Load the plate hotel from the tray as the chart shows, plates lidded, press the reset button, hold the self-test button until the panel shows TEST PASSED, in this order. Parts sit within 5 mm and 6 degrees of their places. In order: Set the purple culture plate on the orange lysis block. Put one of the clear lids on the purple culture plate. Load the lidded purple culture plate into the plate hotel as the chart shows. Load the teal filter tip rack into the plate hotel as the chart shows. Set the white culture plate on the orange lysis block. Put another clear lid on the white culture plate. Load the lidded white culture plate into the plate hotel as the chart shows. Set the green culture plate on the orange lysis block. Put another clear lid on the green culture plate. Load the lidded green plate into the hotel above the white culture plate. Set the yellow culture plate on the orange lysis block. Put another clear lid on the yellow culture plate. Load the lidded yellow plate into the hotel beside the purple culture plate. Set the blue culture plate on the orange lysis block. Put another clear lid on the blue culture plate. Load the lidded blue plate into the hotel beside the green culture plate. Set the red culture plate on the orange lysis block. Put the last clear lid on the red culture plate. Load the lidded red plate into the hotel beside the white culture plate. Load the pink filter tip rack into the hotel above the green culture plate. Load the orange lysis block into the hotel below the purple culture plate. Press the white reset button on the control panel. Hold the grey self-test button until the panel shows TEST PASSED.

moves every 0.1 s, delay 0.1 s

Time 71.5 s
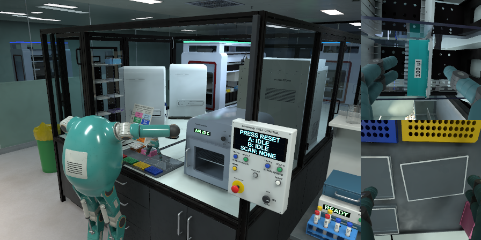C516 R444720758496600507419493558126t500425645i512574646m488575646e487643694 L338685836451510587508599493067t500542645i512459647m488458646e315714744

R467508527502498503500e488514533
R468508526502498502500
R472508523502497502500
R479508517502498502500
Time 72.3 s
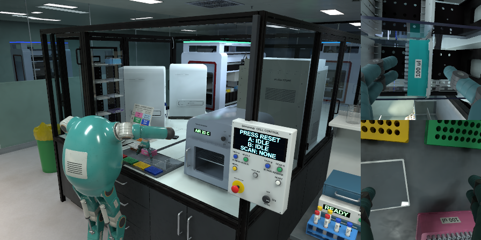C516 R423728775490599511416486553126t500424645i512575646m488575646e478655714 L338685836451510587508599493067t500542645i512459647m488458646e315714744

R497502502t500501501
R497501502t500503502
R497501502
R496501502t500505502
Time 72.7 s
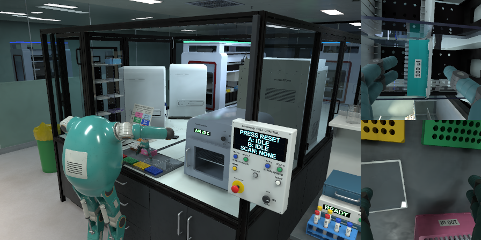C516 R422728776491599510416487553126t500421644i512575646m488575646e477655716 L338685836451510587508599493067t500542645i512459647m488458646e315714744

R496501502t500505502
R496501502t500505502
R496501502t500505502
R496501502t500506502
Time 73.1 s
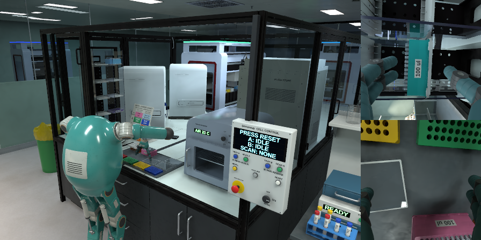C516 R420728777491599510416487553126t500422644i512575646m488575646e476656717 L338685836451510587508599493067t500542645i512459647m488458646e315714744

R497501502
R497501502t500506502
R497498501
R499496501
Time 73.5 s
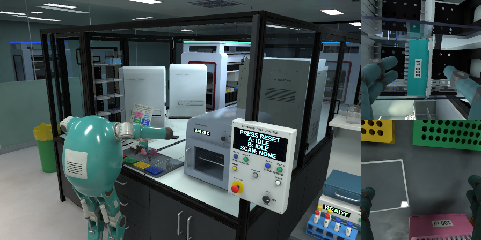C516 R419728778491599510416487553126t500424645i512575646m488575646e475656719 L338685836451510587508599493067t500542645i512459647m488458646e315714744

Rt500502501
R500498500t500497499
Rt500496499
hold
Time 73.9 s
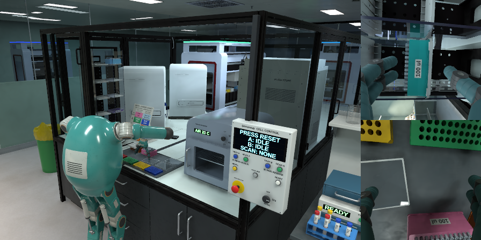C516 R419727778490599511416486553126t500427646i512575646m488575646e475656718 L338685836451510587508599493067t500542645i512459647m488458646e315714744

R500499500t500495497i500504498m500503498
R500493500t500495498m500504498
R500485499t500496498
R500476499
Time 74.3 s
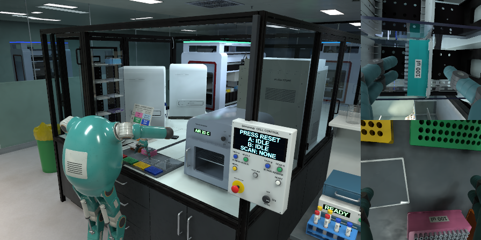C516 R419724778490599511416486553126t500421643i512578645m488578644e476655718 L338685836451510587508599493067t500542645i512459647m488458646e315714744

R503472498
R510478492499500499500
R519489484499501499500
R529495477499502498500
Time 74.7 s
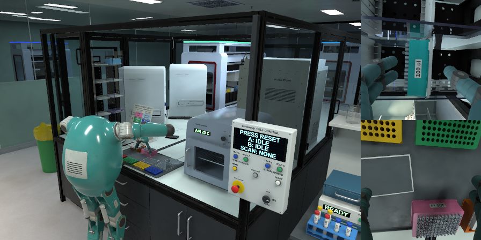C516 R422714776491599510416487553126t500420643i512579644m488579644e478649716 L338685836451510587508599493067t500542645i512459647m488458646e315714744

R535499472498502498500
R537501470497502498500e515485464
R538500470498503497500e513483463
R538500470498503497500e511483462
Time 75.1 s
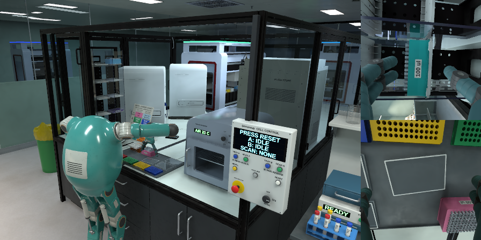C516 R437714763494600508418491556126t500420643i512579644m488579644e485644702 L338685836452510587508599493067t500542645i512459647m488458646e315714744

R538500470498503497500
R538500470498503497500
R537500470498502498500
R535501471498502498500
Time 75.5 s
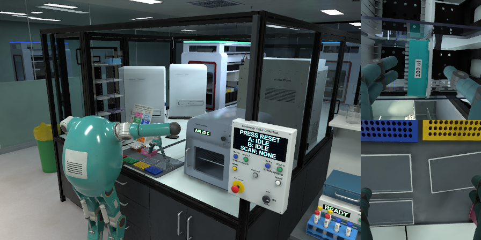C516 R455714750499600506420496560126t500420643i512579644m488579644e489636685 L338685836452510587508599493067t500542645i512459647m488458646e315715744

R532500475498502498500
R524500482498502498500
R515500488
R508501494
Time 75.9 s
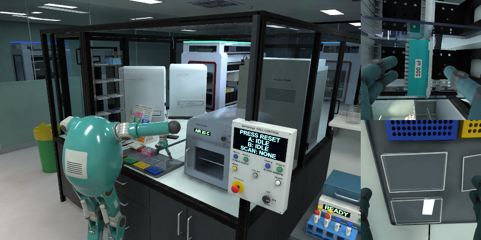C516 R467714740502600503422499563126t500420643i512579644m488579644e489629672 L338685836451510587508599493067t500542645i512459647m488458646e315715744

hold
R500500500
hold
R500501500t500504502i500497502m500496502
R500507500499500500500t500507503i500497501m500497501
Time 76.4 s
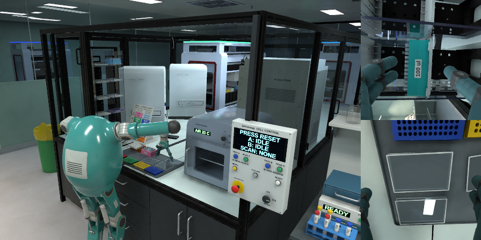C516 R468714739502600503422499563126t500420643i512579644m488579644e488629670 L338685836451510587508599493067t500542645i512459647m488458646e315715744

R499515501498500501500t500503502i500497502m500497502
R499523501497501502500t500504502i500498501m500499501
R499528501497501502500t500506502i500496501m500497501
R500524500498500501500t500499499i500499500m500499500
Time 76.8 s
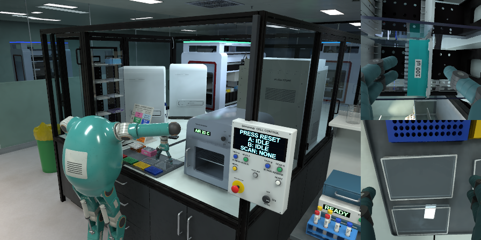C516 R468722739500600500423500563126t500425646i512576646m488576646e489632673 L338685836451510587508599493067t500542645i512459647m488458646e315715744

R500518500i500501500
R500513500
R500510500m500501500
R500506500
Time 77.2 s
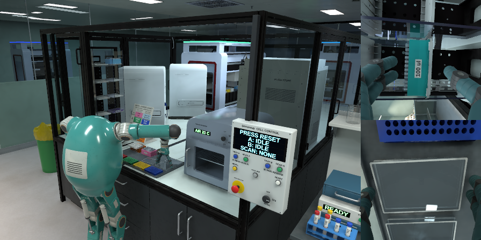C516 R468729739499600499422500563126t500424645i512576646m488575646e489638676 L338685836451510587508599493067t500542645i512459647m488458646e315715744

hold
hold
R500501500t500506501i500494501m500496501 L504500496500503500500t500496500i500504500m500504500
Rt500508501i500493501m500495501 L508500492500506500500t500488500i500512500m500512500
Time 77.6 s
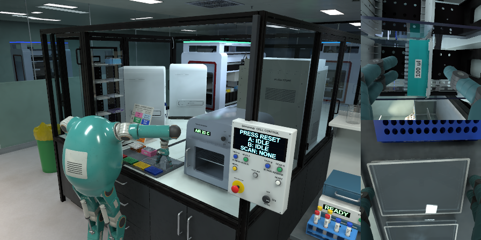C516 R468730739499600499422500563126t500424645i512575646m488575646e489639676 L339685835453510588508599493066t500542645i512459647m488459647e314715744

R501500500 L513501487500510500500t500488500i500512500m500512500
R501500501t500500501i500501500m500495500 L517502485500514500500t500488500i500512500m500512500
R500499501t500505502i500496501m500496501 L518506486499516500500t500499500i500501500m500501500
R500497501t500514504i500489503m500491503 L518510488498517500500t500494499i500505499m500505499
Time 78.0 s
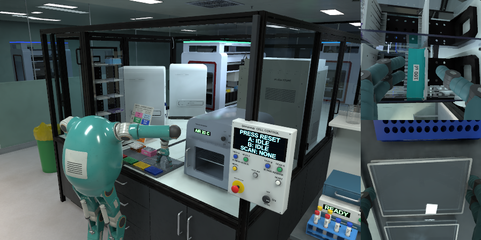C516 R468731739499600499422500563126t500427645i512572646m488571646e489639676 L345685830468510594507599491041t500530645i512471647m488471647e312717739

R500490500t500523505i500483504m500486505 L517513489498518500500t500497500i500503500m500503500
R499482499t500523505i500483505m500483505 L516514490498518500500t500495500i500505500m500505500e473504492
R497470501t500523504i500482504m500482504 L515514491498518500500i500504500m500504500e472503496
R494462507 L515514492498518500500t500495499i500504499m500504499e473502497
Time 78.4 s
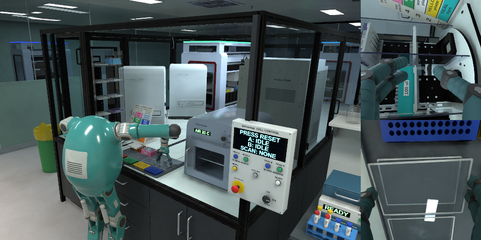C516 R468724739499600499422500563124t500430646i512571647m488571647e489636675 L353691826494513599504599487034t500526645i512474646m488474646e302720734

R485472519 L516515492498518500500t500487497i500509498m500509498e474501498
R476483533 L516514492498518500500t500498500i500502500m500502500e473499501
R470493541e498515545 L516516492497518500500t500503501i500499501m500499501e472498504
R469497544500501500500e494515549 L516514492497518500500
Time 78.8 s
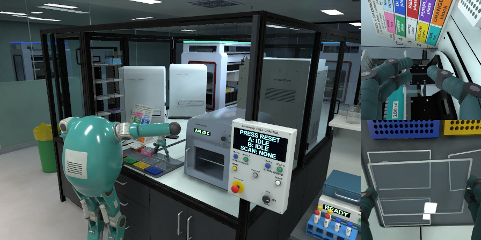C516 R460714750499600499422500563123t500429646i512570647m488570647e489635682 L361698822521516596499599483022t500519644i512480646m488480645e290720733

R468499545 L515514492498518500500
R468499545 L515514492498518500500
R468499545501500500500 L516515493498518500500
R469499544 L516514493498518500500
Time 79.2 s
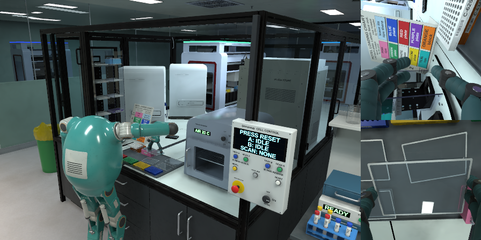C516 R446713770499600498423500564123t500429646i512570647m488570647e484642704 L369704818546519587495598481029t500524645i512477647m488477646e279718737

R468499544 L516514492497518500500
R468499544501501500500 L516514493497518500500
R468499545 L516514493498518500500
R468499545e465501541 L516514493498518500500
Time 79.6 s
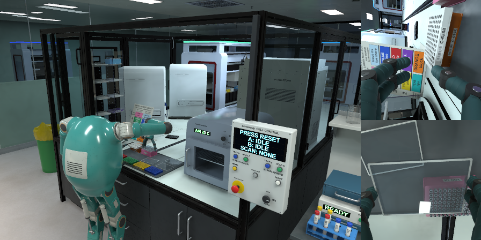C516 R431713790499600499423500564123t500429646i512570647m488570647e473647724 L377711814568522570489597480029t500524645i512477647m488477646e269712745

R467499543502500499500 L515513494498517500500
R465499542 L513512495498515500500
R463501539503500500500 L510509495498512500500
R461502536504500500500 L506506497499508500500
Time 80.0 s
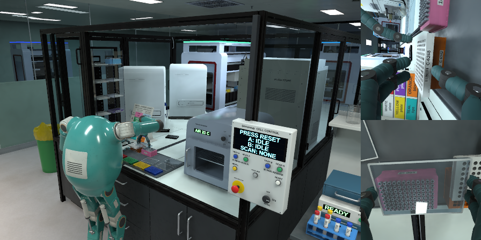C516 R416712809500600501423500564123t500429646i512570647m488570647e456648742 L383716811582524552485597480029t500524645i512477647m488477646e264705756

R461502533505500500500 L503503499499504500500
R463503530505500499500 L501501500
R471502523504500499500
R481502515503500500500
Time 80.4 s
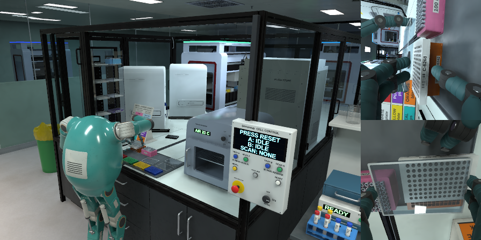C516 R399714823501600506423497564123t500430646i512570647m488570647e436649752 L385717810585524547484597480029t500524645i512477647m488477646e263702760

R492500507
R498500502
R500500500501500500500
hold
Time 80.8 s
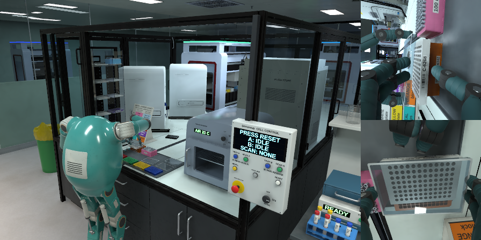C516 R396714826501600508423495564123t500430646i512570647m488570647e430649755 L385717810585524547484597480029t500524645i512477647m488477646e263702760

hold
R500504500500500499500
R500507500
R499509500501500499500
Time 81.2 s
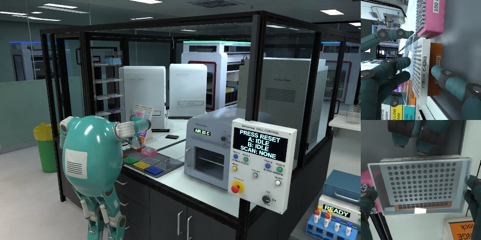C516 R396715826502600509423495564123t500430646i512570647m488570647e430649754 L385717810585524547484597480029t500524645i512477647m488477646e263702760

R498508501501500499500
R498505501500500499500
R499502501
R499501502
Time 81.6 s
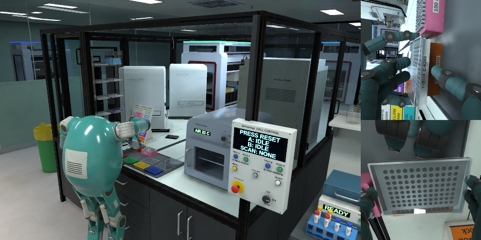C516 R395718826503600509423496564123t500430646i512570647m488570647e429651755 L385717810585524547484597480029t500524645i512477647m488477646e263702760

R499501503
R499500504
R500500505
R501502504498500500500
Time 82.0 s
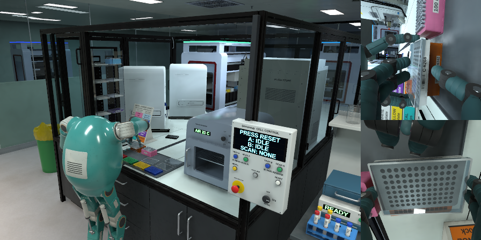C516 R395718827503600509423496564123t500429646i512570647m488570647e427651755 L385717810585524547484597480029t500524645i512477647m488477646e263702760

R501504503496500500500
R500504502496500501500
R500503502496500501500
R500503501497500500500
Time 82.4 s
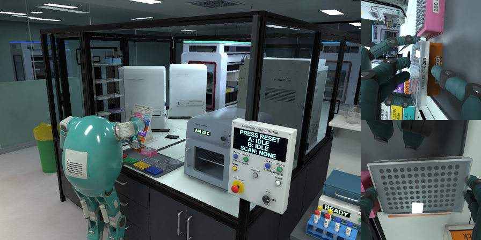C516 R395720828502600504423499564123t500429646i512570647m488570647e421651756 L385717810585524547484597480029t500524645i512477647m488477646e263702760

hold
R500502500499500500500
hold
hold
